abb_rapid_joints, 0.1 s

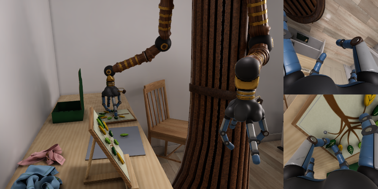R joints -42 -23 76 73 24 -69 -25, 251 -648 34, 0 -1 -100, 95 -30 1, 15, tips 0 -17 177, 118 0 176, 0 17 178, -117 0 176. L joints 5 -26 18 111 8 -87 -65, 301 396 144, 0 0 -100, -73 68 0, 56, tips 0 38 179, 146 0 157, 0 -38 179, -146 0 158. Torso joints 713. Base. Camera 1084 837 545, -58 -78 -23, -80 60 -3
T_ROB_R: MoveAbsJ [-42.4,-23.3,76.5,73.5,24.1,-69.1,-24.6], vmax, fine, tool0;
T_ROB_R: g_MoveTo 15.2;
T_ROB_R: Set_thumb [0.0,-17.5,177.5];
T_ROB_R: Set_index [118.0,0.0,176.2];
T_ROB_R: Set_middle [-0.2,17.4,178.3];
T_ROB_R: Set_ring [-117.1,0.0,176.0];
T_ROB_L: MoveAbsJ [4.9,-25.5,17.9,111.3,7.6,-86.9,-64.7], vmax, fine, tool0;
T_ROB_L: g_MoveTo 55.7;
T_ROB_L: Set_thumb [0.0,37.7,178.7];
T_ROB_L: Set_index [145.7,0.0,157.3];
T_ROB_L: Set_middle [-0.5,-37.6,178.8];
T_ROB_L: Set_ring [-145.7,0.0,158.0];
Set_torso [713.0];
Set_base [0.0,0.0,0.0];

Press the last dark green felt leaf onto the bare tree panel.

T_ROB_R: MoveAbsJ [-43.4,-23.1,77.1,72.1,24.2,-68.1,-24.8], vmax, fine, tool0;
T_ROB_R: g_MoveTo 0.3;
T_ROB_R: Set_thumb [0.0,3.7,164.2];
T_ROB_R: Set_index [116.0,0.0,176.8];
T_ROB_R: Set_middle [-0.1,-13.4,157.6];
T_ROB_R: Set_ring [-116.1,0.0,177.0];
T_ROB_L: MoveAbsJ [4.9,-25.5,17.8,111.4,7.5,-87.0,-64.6], vmax, fine, tool0;
T_ROB_L: g_MoveTo 55.3;
T_ROB_L: Set_thumb [0.0,37.8,178.7];
T_ROB_L: Set_index [145.5,0.0,157.6];
T_ROB_L: Set_middle [-0.5,-37.3,178.8];
T_ROB_L: Set_ring [-145.6,0.0,158.0];
